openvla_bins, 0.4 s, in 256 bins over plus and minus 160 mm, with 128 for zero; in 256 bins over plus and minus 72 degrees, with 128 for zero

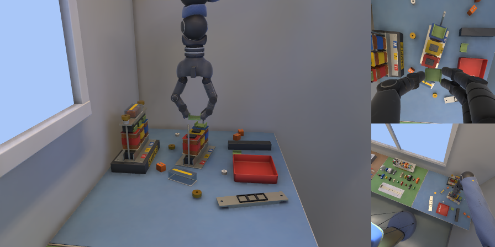R 30 -36 946, 2 94 34, 99 2 -12, 35, tips 0 -29 176, 15 28 178, -15 28 178. Base. Camera 1322, -1 -94 -34

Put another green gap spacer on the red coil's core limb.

120 161 154 128 147 135 33 128 128 128 128 128 128 128 128 128 128 128 128
